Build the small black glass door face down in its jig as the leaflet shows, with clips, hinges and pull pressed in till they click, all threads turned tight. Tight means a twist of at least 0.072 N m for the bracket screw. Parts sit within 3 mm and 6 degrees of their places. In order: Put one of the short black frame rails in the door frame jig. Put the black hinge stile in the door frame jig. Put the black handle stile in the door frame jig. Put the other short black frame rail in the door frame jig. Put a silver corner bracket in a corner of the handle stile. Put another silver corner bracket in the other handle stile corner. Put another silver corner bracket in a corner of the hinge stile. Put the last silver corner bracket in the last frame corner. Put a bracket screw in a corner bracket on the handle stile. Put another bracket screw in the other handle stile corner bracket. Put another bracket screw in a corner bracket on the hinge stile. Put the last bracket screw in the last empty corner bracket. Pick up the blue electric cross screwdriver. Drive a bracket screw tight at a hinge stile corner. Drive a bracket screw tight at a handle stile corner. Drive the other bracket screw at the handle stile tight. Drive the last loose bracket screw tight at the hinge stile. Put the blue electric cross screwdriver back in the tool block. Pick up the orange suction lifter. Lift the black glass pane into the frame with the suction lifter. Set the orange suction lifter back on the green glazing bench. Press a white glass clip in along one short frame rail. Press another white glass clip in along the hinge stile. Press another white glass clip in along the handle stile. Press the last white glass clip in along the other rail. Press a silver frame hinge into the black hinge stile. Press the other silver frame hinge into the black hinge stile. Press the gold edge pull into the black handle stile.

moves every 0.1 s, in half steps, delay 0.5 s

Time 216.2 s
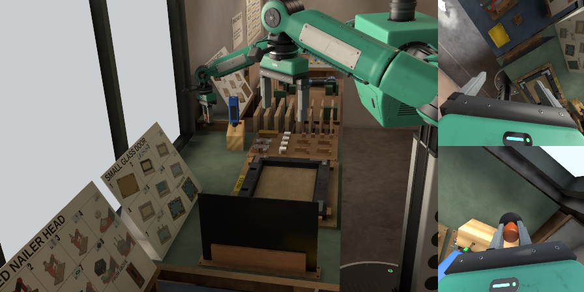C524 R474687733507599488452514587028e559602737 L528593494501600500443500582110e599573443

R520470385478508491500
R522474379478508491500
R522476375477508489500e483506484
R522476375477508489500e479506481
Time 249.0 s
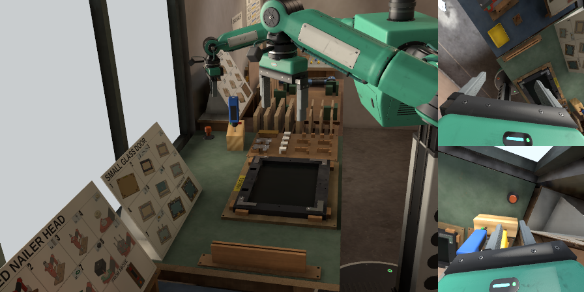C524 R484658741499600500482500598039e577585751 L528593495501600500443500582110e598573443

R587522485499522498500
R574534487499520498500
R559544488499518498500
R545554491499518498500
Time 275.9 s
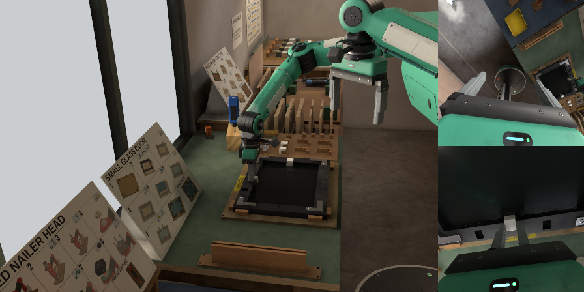C524 R515703620500600501477501403023e570608684 L567593485501600500444500583110e637572434

R504478503
R505458506
R510450520
R519456533
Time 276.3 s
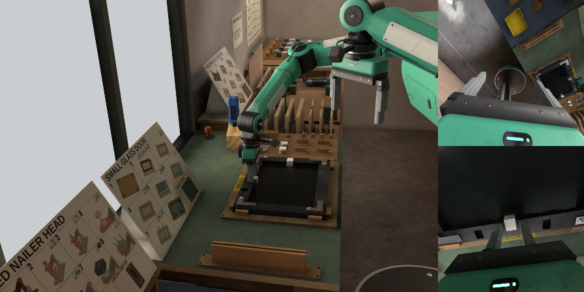C524 R515703620500600500477500403038e570608684 L567593485501600500444500583110e637572434

R528464555
R538470575
R548478594
R554486607
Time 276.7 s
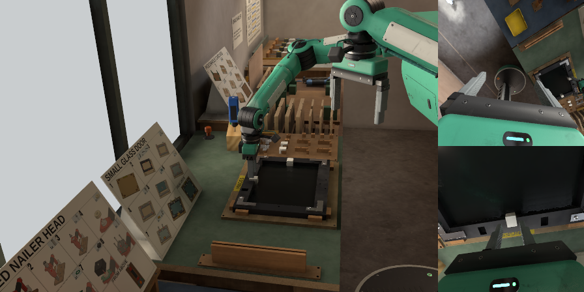C524 R516697620500600500477500403038e570605686 L567593485501600500444500583110e637572434

R557490612
R556492610e561478585
R556492610e569482584
R556490610e573488577
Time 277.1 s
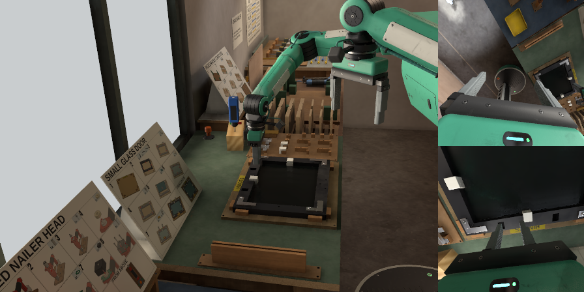C524 R522690633500600500477500403038e574600698 L567593485501600500444500583110e637572434

R556492610e581490575
R556492610e585486571
R555492609500500500500
R554494605
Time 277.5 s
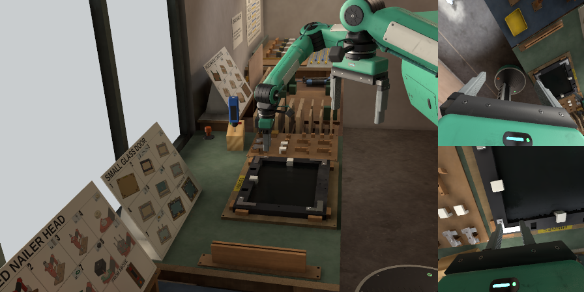C524 R535688659500600500477500403038e591595723 L567593486501600500444500583110e637572434

R545500589
R538510570
R525522548
R515530529
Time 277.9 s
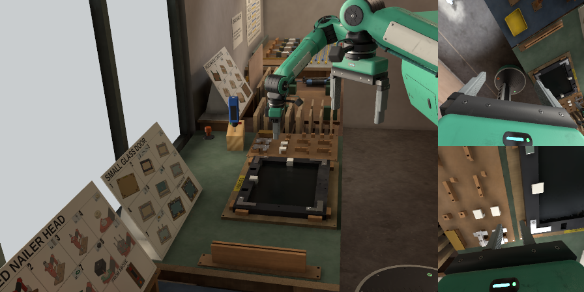C524 R547686682500600499477499403038e610592738 L567593486501600500444500583110e637573434

R508534512
R504532503
R503520501
R503508501
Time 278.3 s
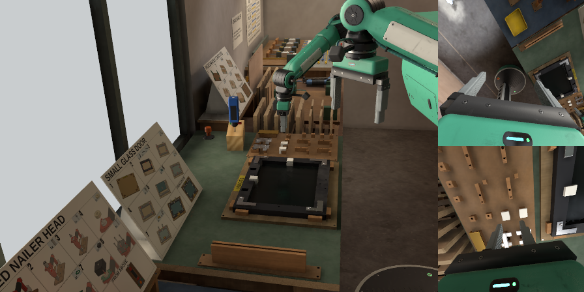C524 R554688696500600499477499403038e622592745 L567593486500600500444500583110e637573434

hold
hold
hold
hold
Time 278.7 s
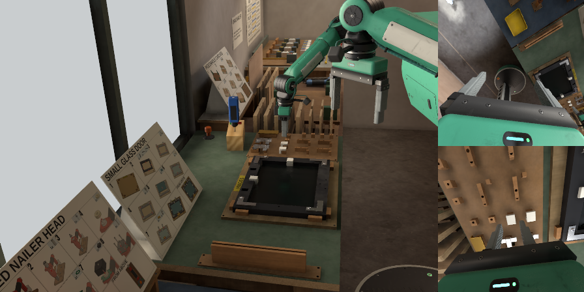C524 R555695699500600500477500403038e623594745 L567593486501600500444500583110e637573434

hold
R502514499
R502528499e482504491
R502534499
R502528499
R504526500
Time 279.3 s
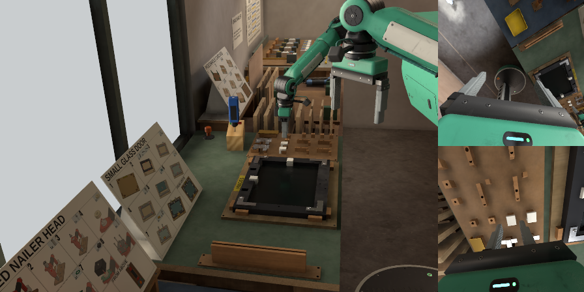C524 R555695699500600500477500403038e622594745 L567593486501600500444500583110e637573434

R502520499
R502512499
R503504501
hold
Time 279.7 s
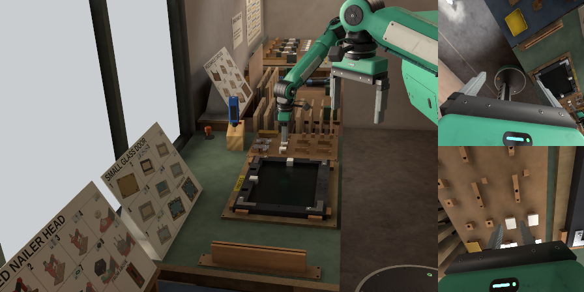C524 R555701699500600500477500403038e620596744 L567593486501600500444500583110e637572434

R503498501501500502462
hold
hold
hold
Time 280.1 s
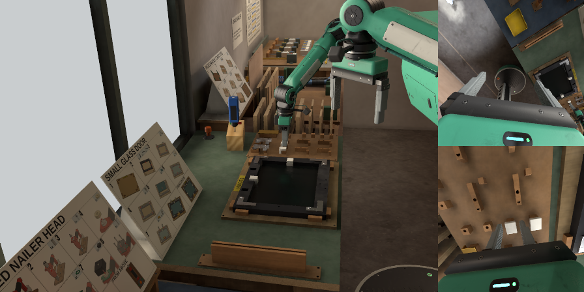C524 R556705699500600500477500403038e619597743 L567593486501600500444500583110e637572434

hold
hold
R502476499
R502454495
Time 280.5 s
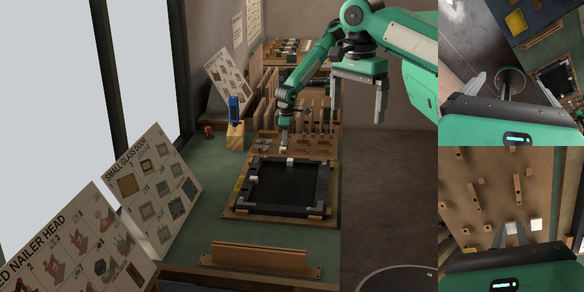C524 R556705699499600500477500403023e619597743 L567593486501600500444500583110e637572434

R505446484
R509454469
R511462443
R517472419501500497500
R522482397e449496474
R525488382e434500462
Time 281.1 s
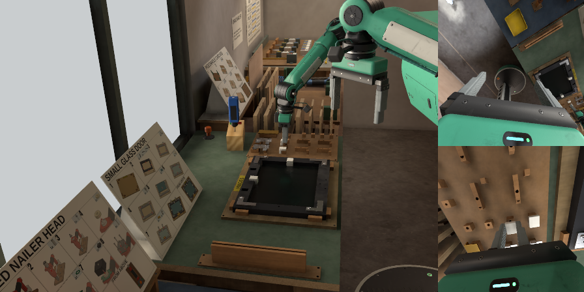C524 R556699698499600500477500403023e621595744 L567593486501600500444500583110e637572434

R526492375
R526492375
R526494375498502501500
R527494376e423516432
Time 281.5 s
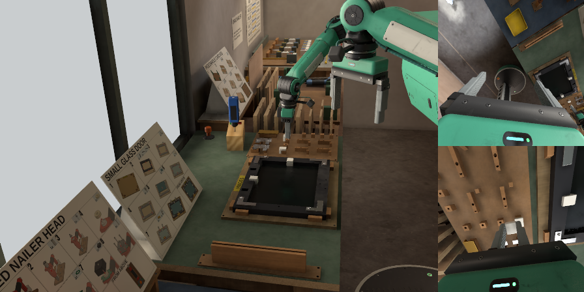C524 R558692684500600500477500403023e615594742 L567593486501600500444500583110e637572434

R526494375e420514422
R527494376
R527494376
R526494379
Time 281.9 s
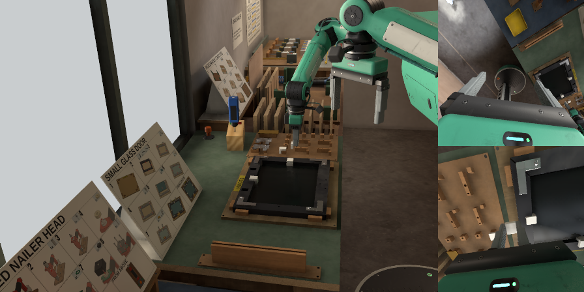C524 R563690658500600501476501403023e600597731 L567593486501600500444500583110e637572434

R522498390
R522506406
R516516431e469520430
R510526454
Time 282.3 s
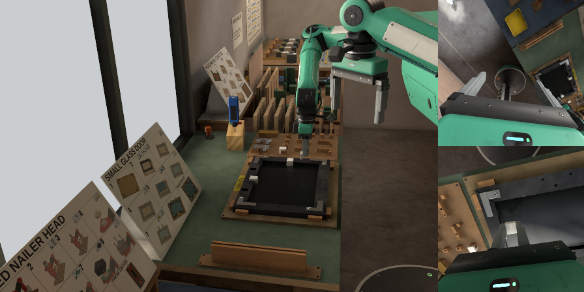C524 R568689632500600500476500403023e584600713 L567593485501600500444500583110e637572434

R507532478
R504532494
R501520502
hold
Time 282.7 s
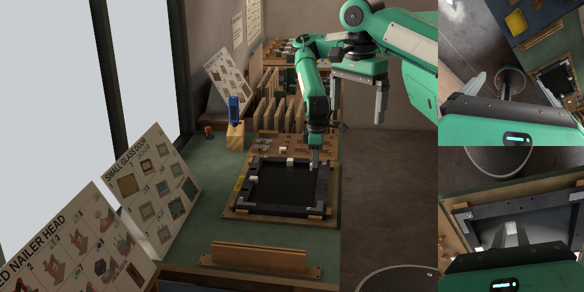C524 R572690609500600501476501403023e574605696 L567593485501600500444500583110e637572434

hold
hold
hold
hold
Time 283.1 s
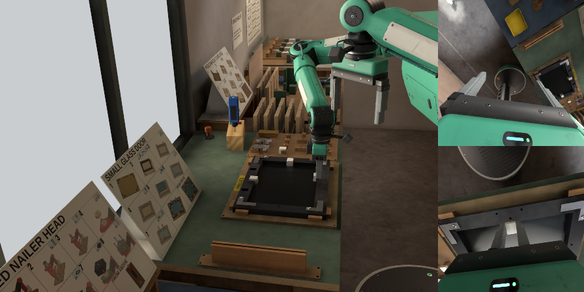C524 R573696605500600500476500403023e573609692 L567593485501600500444500583110e637572434

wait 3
R504504503
R504508503
R505510504499498498500
R504510503
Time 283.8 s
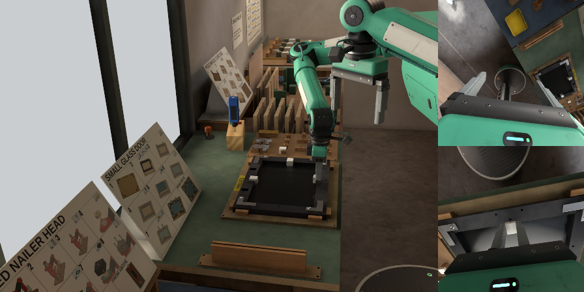C524 R573697605500600500476500403023e573609692 L567593485501600500444500583110e637572434

R504510503500500500500
R504510500
R503508501
R503506501
hold
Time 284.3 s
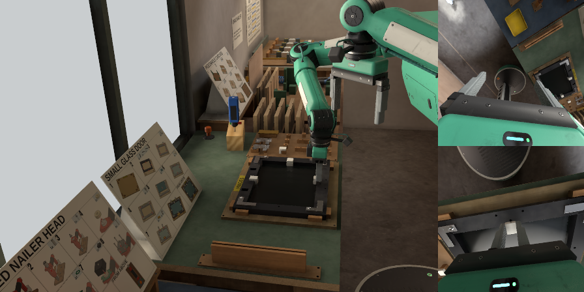C524 R573699605501600500476500403023e574610692 L567593485501600500444500583110e637572434

hold
hold
hold
hold
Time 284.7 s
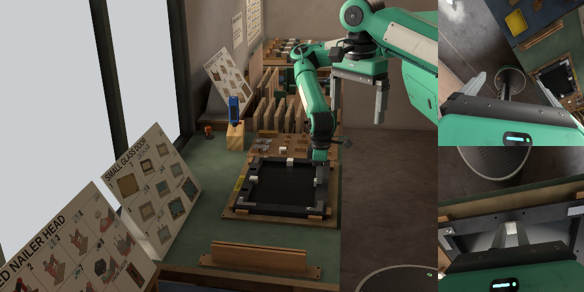C524 R574701605501600500476500403023e574612692 L567593485501600500444500583110e637572434

R501504502
R501512502
R502518504
R502522504
R502526504
R502526504
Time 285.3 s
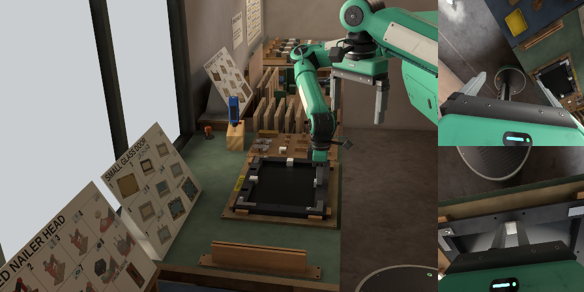C524 R574702605501600500476500403023e574612691 L567593485501600500444500583110e637572434

R502524504
R502522504
hold
hold
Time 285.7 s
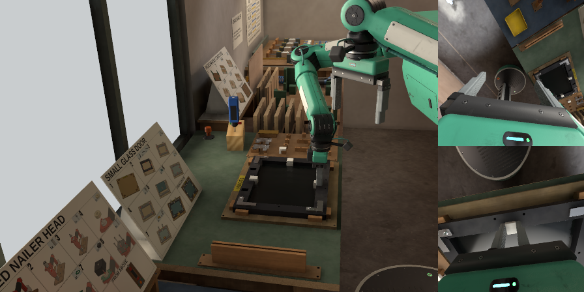C524 R574702605500600500476500403023e574613691 L568593485500600500444500583110e637572434

hold
R501498502
R502496504
hold
R504496503500500500515
hold
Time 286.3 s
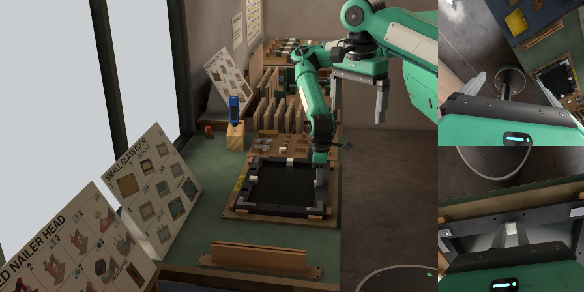C524 R574703605500600500476500403023e574613691 L567593485500600500444500583110e637572434

hold
R501498502
R501496502
R502478504
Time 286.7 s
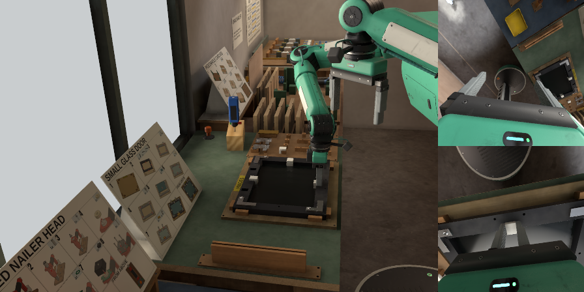C524 R573703605501600500476500403025e574613691 L567593485501600500444500583110e637572434

R501460506
R497452517
R492456533
R488466556
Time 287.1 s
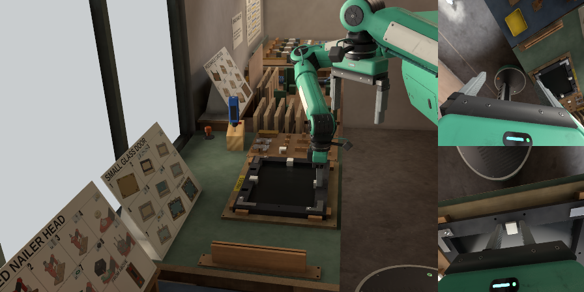C524 R574702605501600500476500403038e574612691 L567593485501600500444500583110e637572434

R482472574
R478478594
R474484608
R472488613e558468587
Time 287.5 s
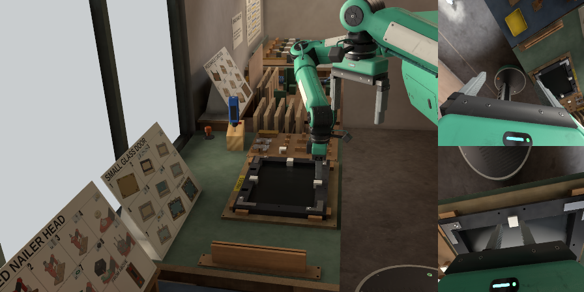C524 R573693608501600500476500403038e575607696 L567593485501600500444500583110e637572434

R471490616e561468579
R470490614
R470490614
R471490616
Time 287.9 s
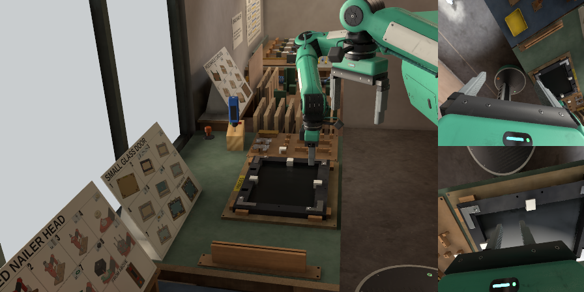C524 R568689627501600500476500403038e583601713 L567593485501600500444500583110e637572434

R471490616
R471492611
R473494606e549486534
R478502590
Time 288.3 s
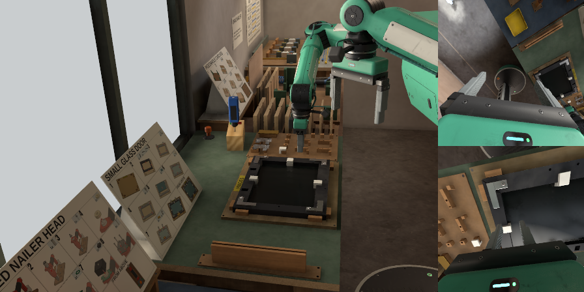C524 R562687651501600500476500403038e597595729 L567593485501600500444500583110e637572434

R482510570
R488520547
R494528528
R499534512
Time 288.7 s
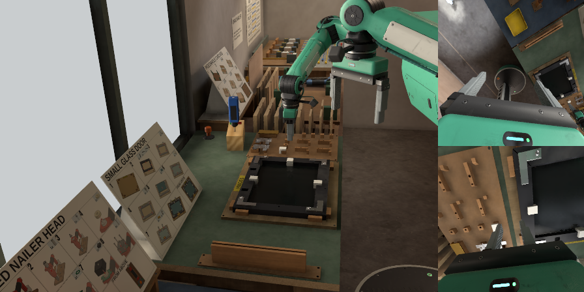C524 R555685674501600500476500403038e611592739 L567593486501600500444500583110e637572434

R501532502
R500520500
hold
hold
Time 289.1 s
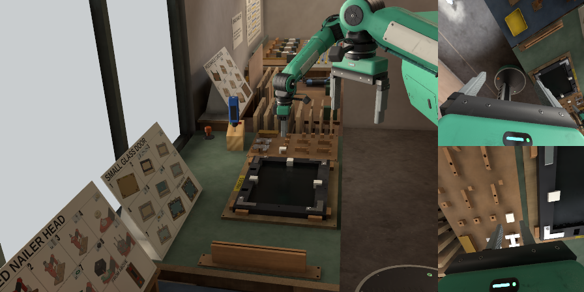C524 R552690685501600500476500403038e614593741 L567593486500600500444500583110e637572434

hold
hold
hold
hold
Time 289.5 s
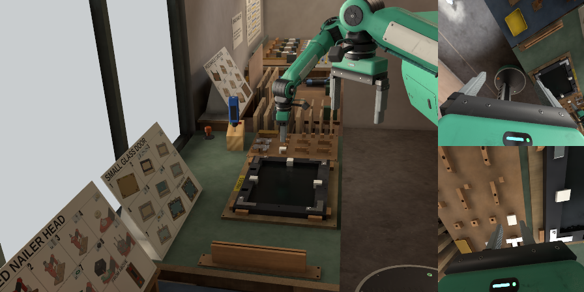C524 R552694686501600500476500403038e613595740 L567593486501600500444500583110e637572434

hold
R504516498
R504532498499498503500
R504538498
R503532501
R501528502
R502524499
R502514499
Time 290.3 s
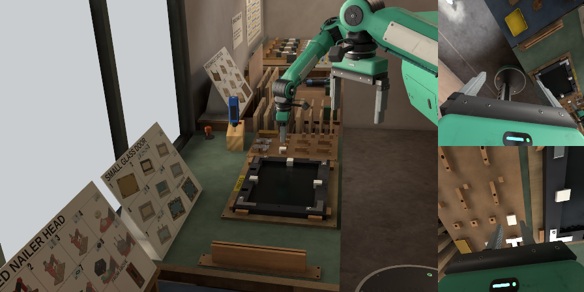C524 R552696685500600500476500403038e612596740 L567593486500600500444500583110e637572434

hold
hold
R503498501500500500462
hold
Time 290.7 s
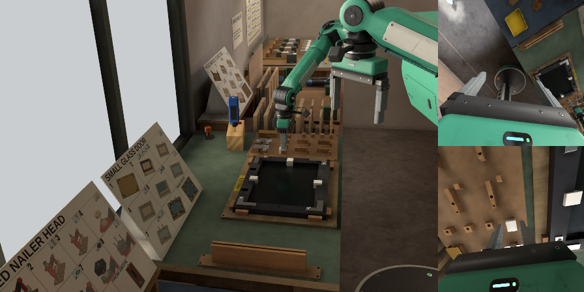C524 R552703685500600500477500403038e611599738 L567593486501600500444500583110e637572434

hold
hold
hold
hold
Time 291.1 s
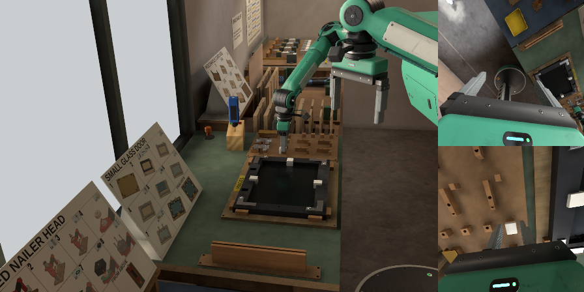C524 R552705685500600500477500403038e611600738 L567593486501600500444500583110e637572434

R502476499500502500500e498484501
R501454497500506500500
R499446485500512500500
R498456470500518500500
R494464449500524500500
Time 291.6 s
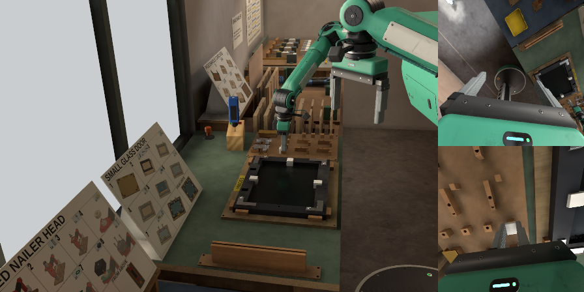C524 R553705685500600500477500403023e611600738 L567593486501600500444500583110e637572434

R491472426500530500500
R487480403500536500500
R485488387500542500500
R483492378500544500500e423514432
